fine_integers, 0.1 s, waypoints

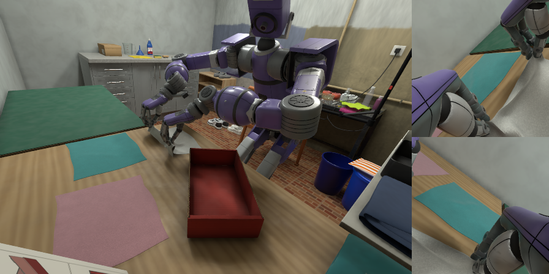R 545 -179 51, 21 2 -98, 98 6 21, 0, tips 12 38 124, 21 49 125, 4 51 126, -13 47 122. L 532 -17 52, 19 -9 -98, -88 42 -21, 0, tips 14 -39 125, 20 -52 126, 3 -50 125, -13 -47 121. Base. Camera 811 562 406, -55 -70 -46, -81 58 8
54479,-17886,5093,20477,21823,2310,0,1157,3827,12442,2054,4866,12507,423,5131,12635,-1253,4731,12188,53164,-1654,5228,-16139,25497,-2653,0,1432,-3896,12506,2048,-5186,12601,302,-5000,12495,-1262,-4691,12144,0,0,0

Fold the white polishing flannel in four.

54396,-17870,4789,20482,21824,2305,0,1703,5820,11709,1936,3808,12079,477,4355,12226,-1252,4778,12185,53104,-1682,4983,-16138,25498,-2650,0,1676,-6007,11685,1930,-3734,11964,397,-4459,12222,-1263,-4687,12145,61,54,1
